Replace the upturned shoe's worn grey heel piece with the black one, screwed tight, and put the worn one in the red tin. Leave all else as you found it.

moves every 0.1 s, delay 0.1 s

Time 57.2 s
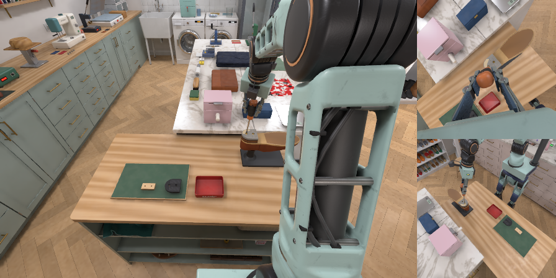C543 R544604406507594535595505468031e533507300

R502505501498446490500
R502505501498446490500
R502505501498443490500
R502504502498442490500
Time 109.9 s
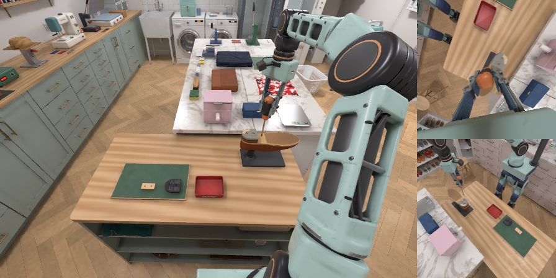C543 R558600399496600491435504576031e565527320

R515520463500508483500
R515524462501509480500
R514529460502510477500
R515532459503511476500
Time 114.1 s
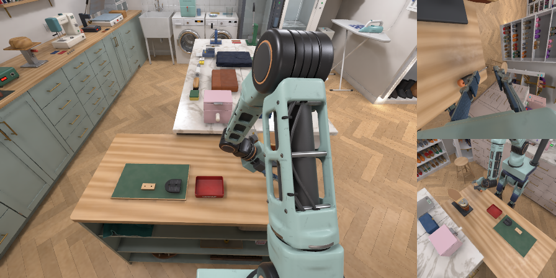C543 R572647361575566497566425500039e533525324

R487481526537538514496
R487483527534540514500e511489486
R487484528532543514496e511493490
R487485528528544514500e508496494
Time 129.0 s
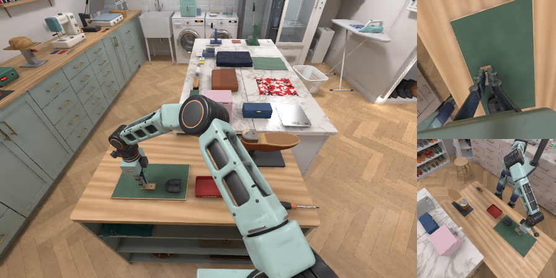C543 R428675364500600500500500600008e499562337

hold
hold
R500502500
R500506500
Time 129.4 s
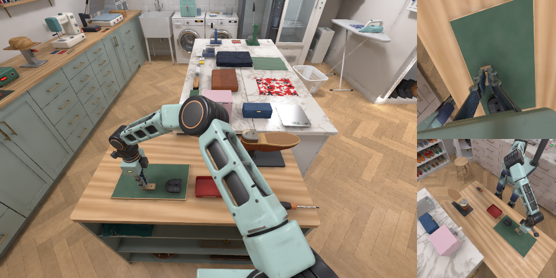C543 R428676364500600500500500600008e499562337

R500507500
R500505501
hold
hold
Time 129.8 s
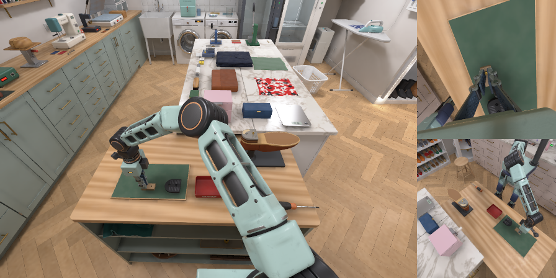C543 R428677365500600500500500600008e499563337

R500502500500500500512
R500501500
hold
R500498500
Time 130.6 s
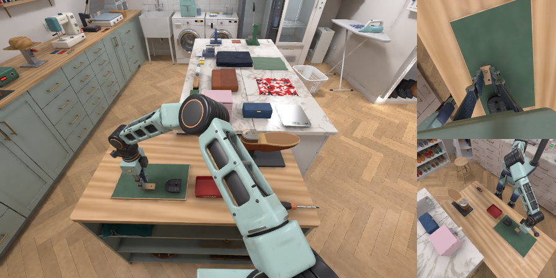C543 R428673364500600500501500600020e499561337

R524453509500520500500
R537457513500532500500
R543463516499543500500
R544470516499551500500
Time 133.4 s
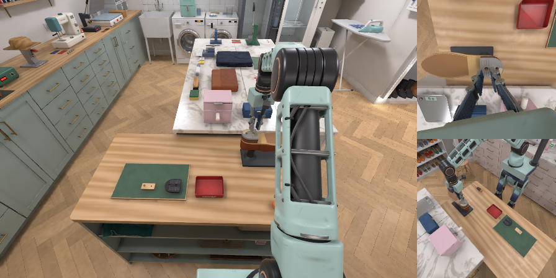C543 R553632413500600499403500474020e543533330

hold
hold
R500500500
hold
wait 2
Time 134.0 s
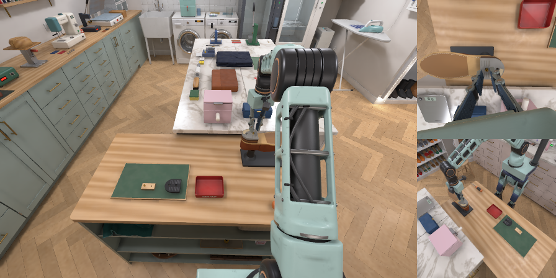C543 R553633413500600500404500474020e543533331

hold
R500506500
R500512500
R500513499
R500509500
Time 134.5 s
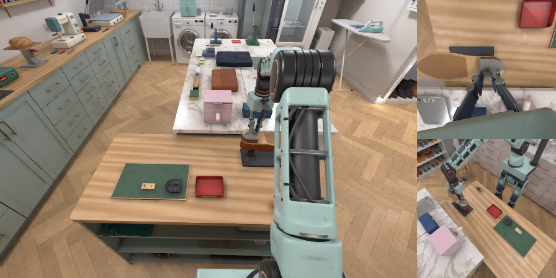C543 R553636413500600500404500474020e543534331

R500504500
hold
hold
R500500500500500500480
hold
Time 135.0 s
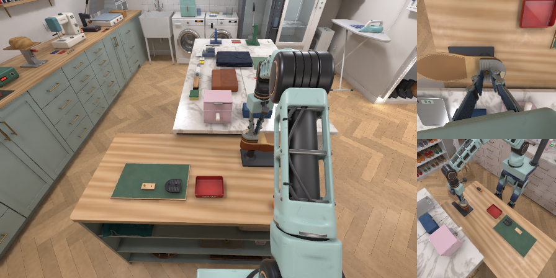C543 R553638413500600500404500474020e543535332

hold
hold
hold
hold
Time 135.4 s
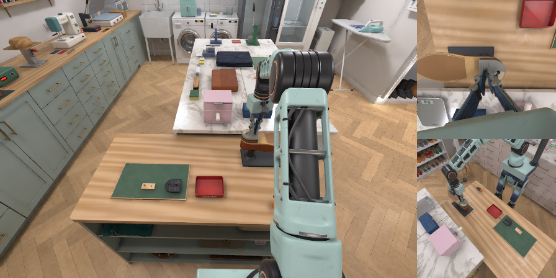C543 R553638413500600500404500474008e543535332

hold
hold
R501499500500488500500
R501499500500475500500
R501499500500461500500
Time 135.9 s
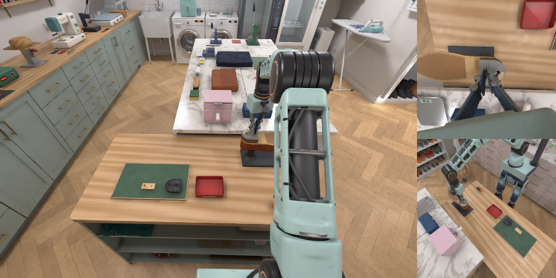C543 R553638413500600500406500467008e543535332

R501499500500450500500
R501500500500444500500
R501500501500443500500e516501498
R501500501500442500500
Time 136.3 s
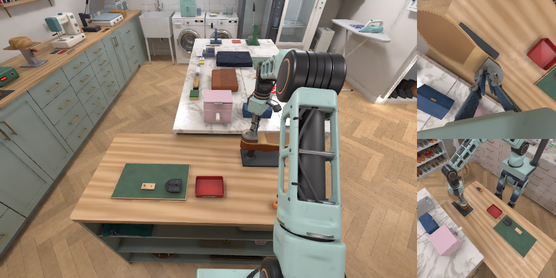C543 R553638413500600500449500414008e547535331

R501500501500443500500
R501500501499443500500
R501500501499444500500
R501500501500443500500e517504498
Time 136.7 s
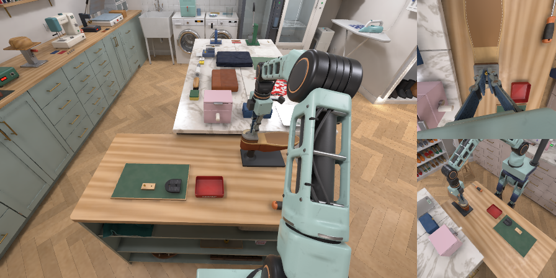C543 R553638413500600500533500405008e553536331

R501500501500442500500
R501500501500443500500
R501501501500443500500
R501501501500442500500
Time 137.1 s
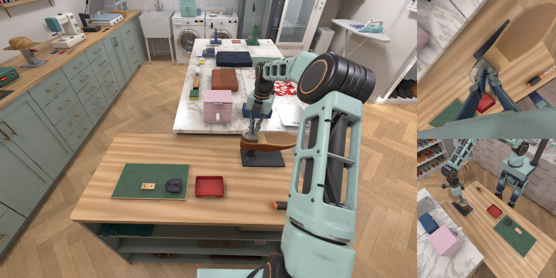C543 R553638413500600500593500462008e560537330

R501501501500443500500e516508500
R501501501500442500500
R501501501500443500500
R501501501500442500500
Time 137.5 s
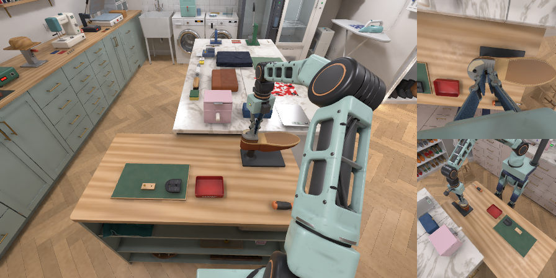C543 R553638413500600500589500546008e566540330

R501501501499444500500
R501501501499443500500
R500502501500443500500e513510500
R500502501500442500500
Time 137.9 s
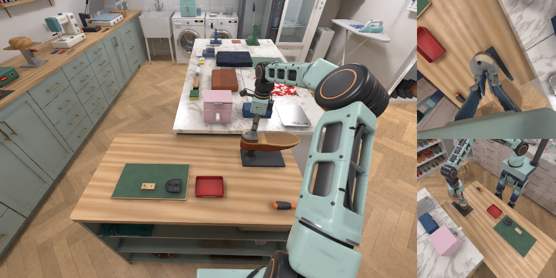C543 R553637413500600499523501597008e570543330

R501502501500443500500
R500502500500444500500
R501502500500445500500e512511500
R501502500499455500500
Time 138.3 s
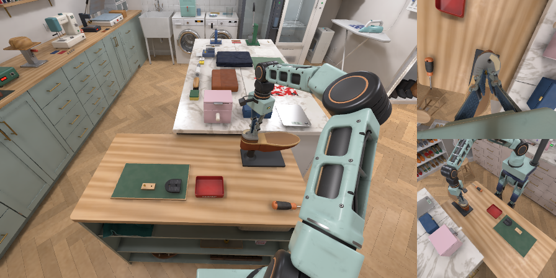C543 R553637413500600500441500580008e575547330

R501502500499468500500
R500503500500483500500
R501504500
hold
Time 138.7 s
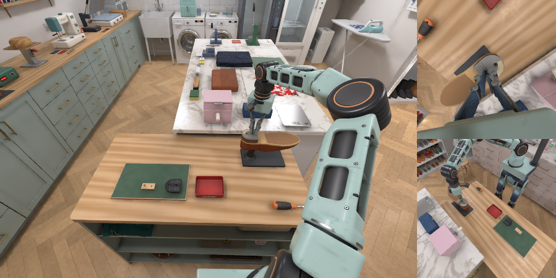C543 R553637413500600500409500542008e577550330

hold
hold
R501500500
R501497500
hold
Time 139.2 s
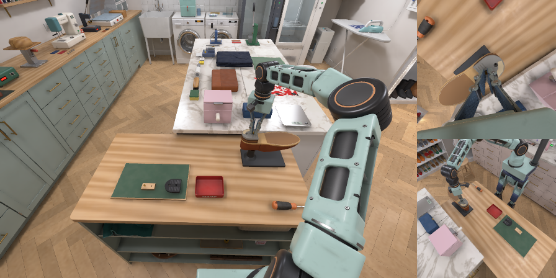C543 R553637413500600500409500541008e578550330

R501498500
hold
hold
R499495500
R496489499
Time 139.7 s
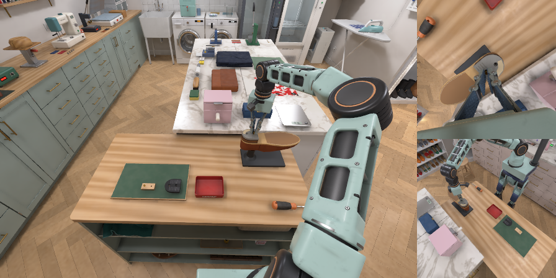C543 R553636413500600500409500542008e577549330

R480484493500502500500
R461484486500504500500
R448490480500508500500
R442498477499512500500e483485499
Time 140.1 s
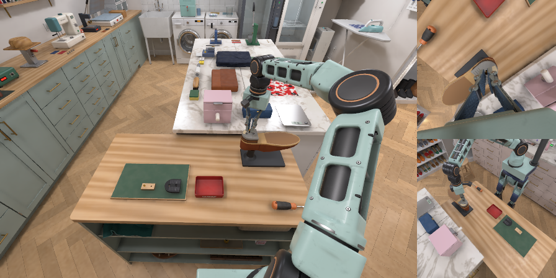C543 R544631410500600500410500544008e574544328

R440503477499515500500
R439505477500518501500
R439506477500518501500
R440507477500518501500
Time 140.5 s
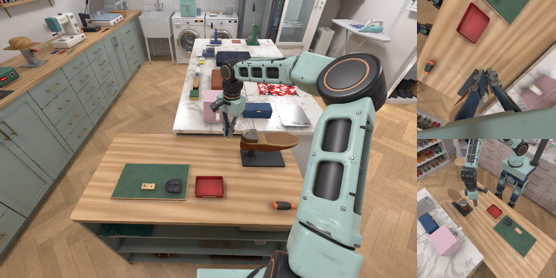C543 R519631399501600500423500563008e565537328

R439509478500519501500
R441511478500519500500e468498506
R440512477500519500500e466501507
R440514477500519501500
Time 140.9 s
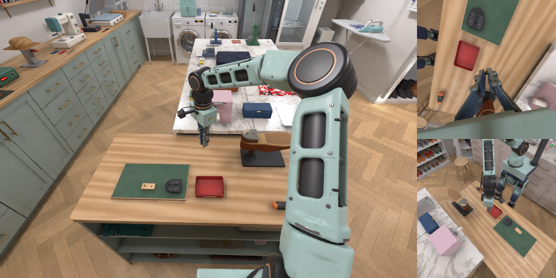C543 R492635389500600500443500582008e550534330

R440515477500518501500
R440517477500519501500
R441519478500519500500
R443522479501518500500
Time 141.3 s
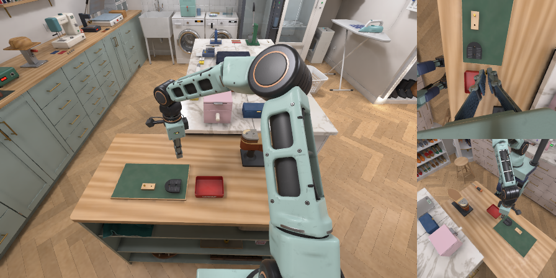C543 R466642378500600500469500595008e532536332

R444526479501517501500e458518504
R447531479501515501500
R457537484500511501500
R467540488500507501500
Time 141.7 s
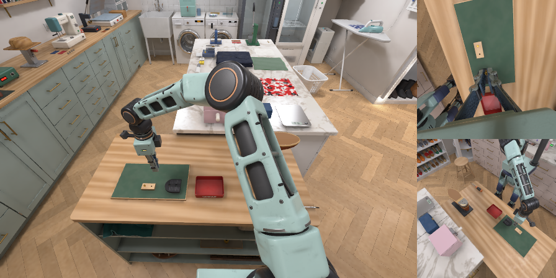C543 R442653368501600500494500600008e512544334

R482533494
R494523498501501501500
R500513500
R500506500
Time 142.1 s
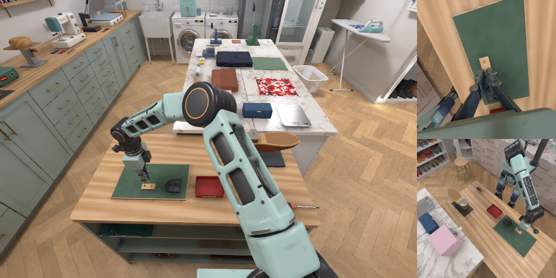C543 R433668364501600500500500600008e502553335

hold
hold
hold
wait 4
R503504500
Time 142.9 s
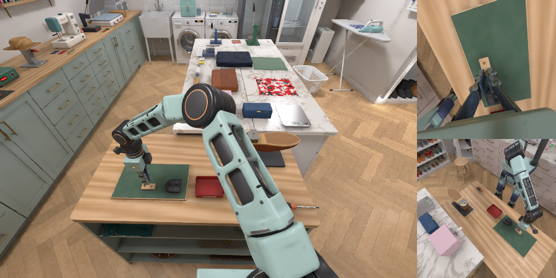C543 R433669364500600500500500600008e502554335

R506508500
R507509500
R506508500
R503507500
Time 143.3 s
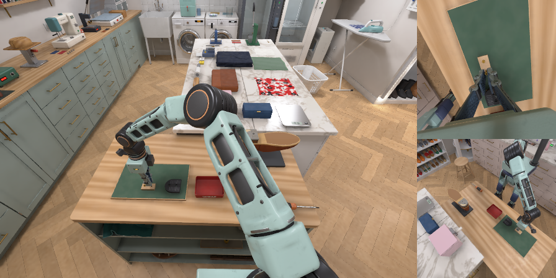C543 R435672364500600500500500600008e503554335

R501507500
R500506500
R500504500
hold
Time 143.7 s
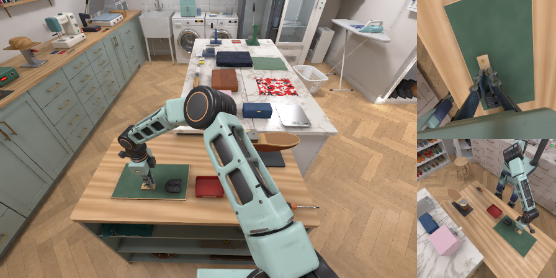C543 R436675364500600500500500600008e503556336

hold
hold
R500503500
R500506500
R500507500
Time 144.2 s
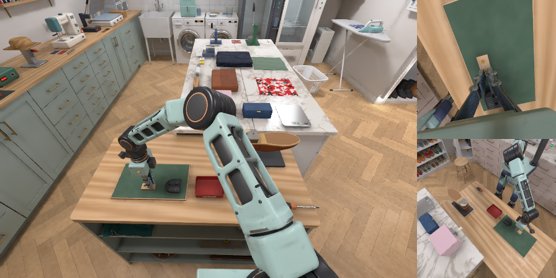C543 R436676364500600500500500600008e502556336

R500505500
hold
hold
hold
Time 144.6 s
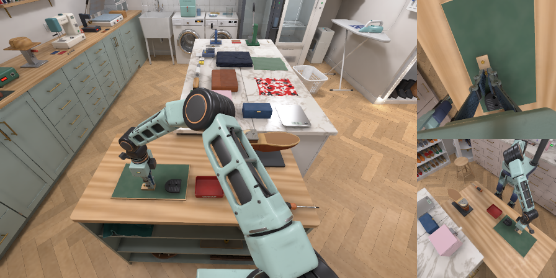C543 R435677365500600500500500600008e502557336

hold
hold
hold
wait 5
R500502500500500500512
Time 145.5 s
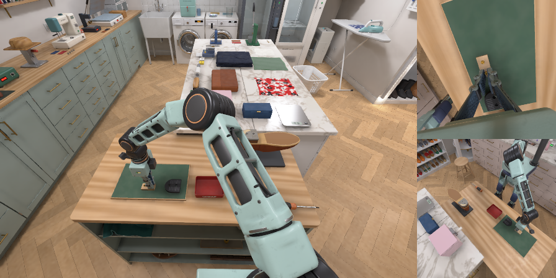C543 R435677365500600500500500600008e502557336

R500501500
R500500500
R499499499
R499495499
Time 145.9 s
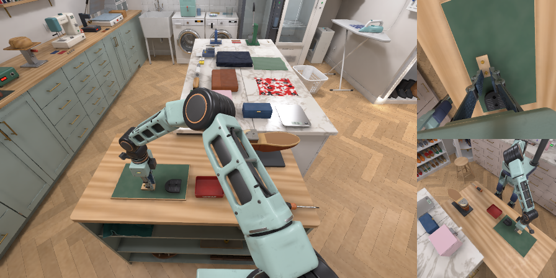C543 R436677364500600500500500600020e502557336

R501487500
R506471502500500499500e511485498
R513456505500500498510
R526453511499500494500
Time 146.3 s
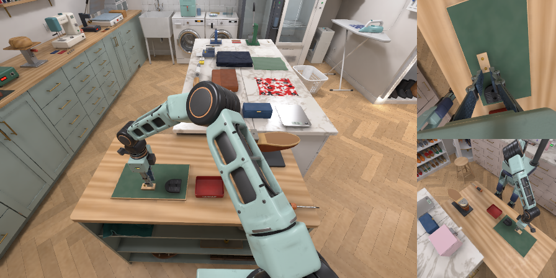C543 R437668365501600500500500600020e505553336

R539454516499500490520
R547461519499500487500
R552467521500500485511
R555472522500501484500
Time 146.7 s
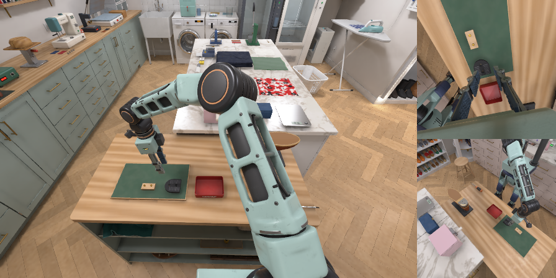C543 R454650372516599500500500600042e511542333

R558474523499501484513
R558477524499500484500e507499502
R559480524499500483514e506502503
R560483524500500483500e505503503
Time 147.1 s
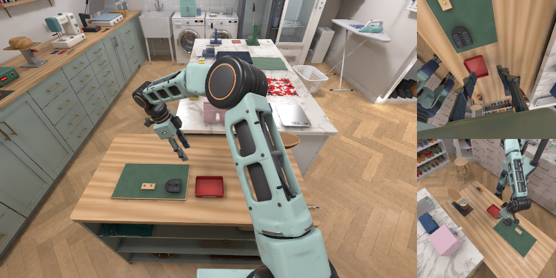C543 R479639383538593500500500600061e515539332

R559484524500500483514
R560485524500500483500
R559487524500500484514
R559489524500500484500
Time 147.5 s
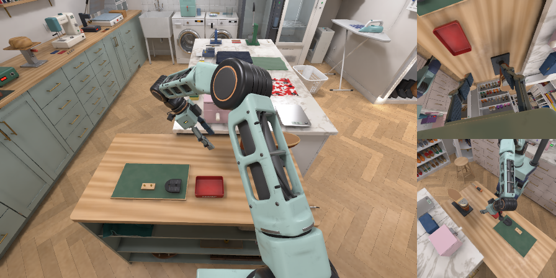C543 R505631394559581500501500600080e517540333

R560490525500500484512
R561492525500500485500
R560495524500499486500e512514510
R555500523500499490500
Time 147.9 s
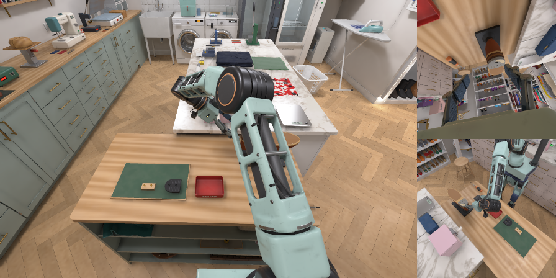C543 R531627405575566499501500600096e520545336

R550506521500500494500
R532511513
R514515506501499499500
R502512502501499499500
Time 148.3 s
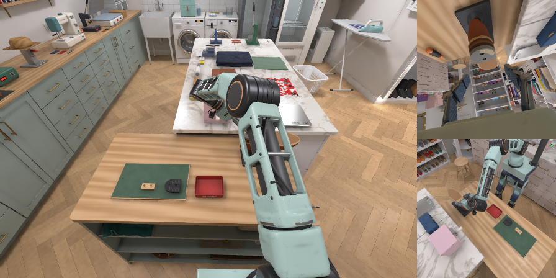C543 R549631412580560499501501600096e525551340

R500507501
hold
hold
hold
hold
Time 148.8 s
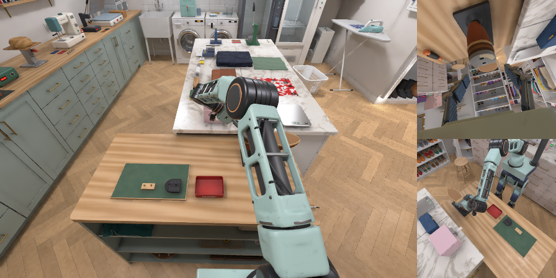C543 R549633413581559500500500600096e525552341

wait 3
R500505500
R500509500
R500513500
R500514500
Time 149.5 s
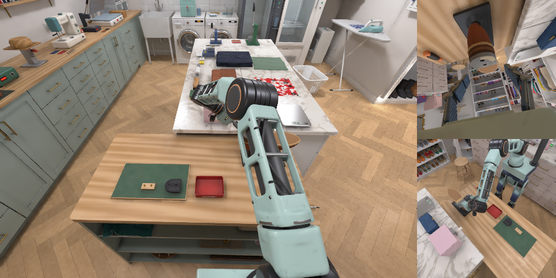C543 R549635413580559500500500600096e525553341

R500510500
R499505500
hold
R500501500
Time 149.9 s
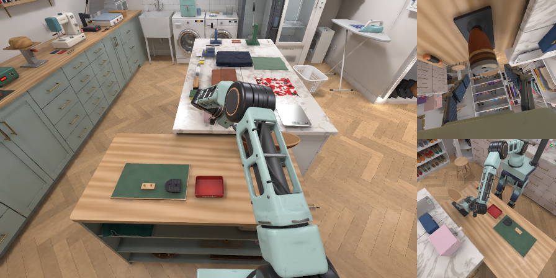C543 R549639412581559500500500600096e525556342

R500500500500500500460
R500500500500500500460
R500500500500500500460
R500500500500500500460
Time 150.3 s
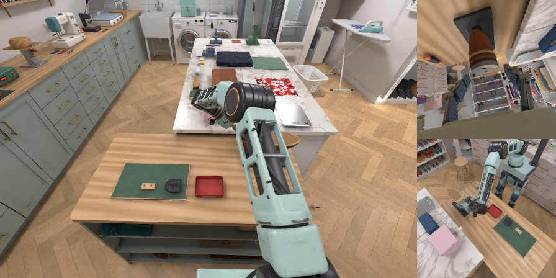C543 R549640412581559500500500600089e525556342

R500500500500500500460
R500500500500500500490
R500500500500500500490
R500500500500500500490
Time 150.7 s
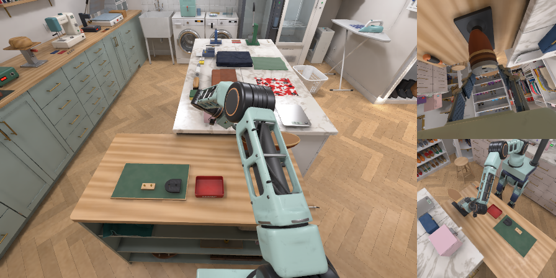C543 R549640413581559500500500600065e525556342

R500500500500500500490
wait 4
R500496500
R499489499500499500500
R494474494499497502500
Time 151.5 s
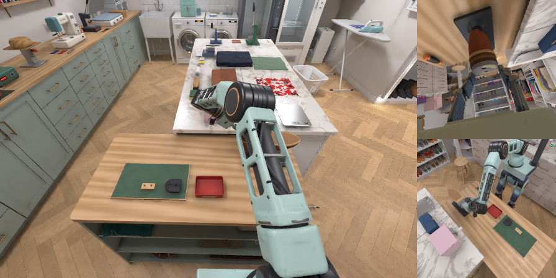C543 R549639412581559500500500600065e525555342

R488464487498495504500
R480468479497490506500e510454476
R475480474497485508500
R471489471496481509500
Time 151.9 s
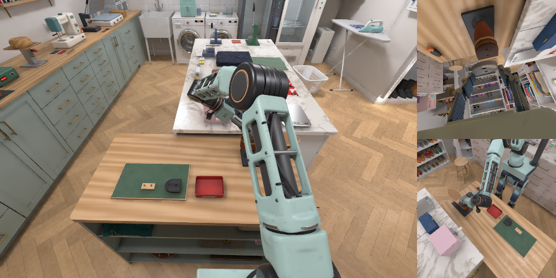C543 R544627407577564506491502600065e527540335

R470495470496479509500
R467501469497477508500
R467506468498476507500
R466512467499473505500
